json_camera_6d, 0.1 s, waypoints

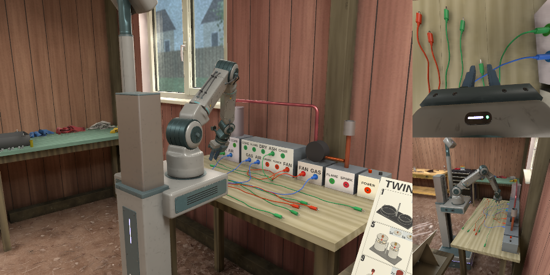R 40 115 1814, -31 79 54, 75 -14 64, 26. Base. Camera 522, -2 -98 -19
{"arm": {"position": [0.040, 0.115, 1.814], "rotation": [-0.579, -0.603, 0.549, 0.754, -0.140, 0.642], "gripper": 0.026}, "base": [0.000, 0.000, 0.000]}

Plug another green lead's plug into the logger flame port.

{"arm": {"position": [0.039, 0.123, 1.815], "rotation": [-0.574, -0.603, 0.553, 0.759, -0.138, 0.637], "gripper": 0.022}, "base": [0.000, 0.000, 0.001]}
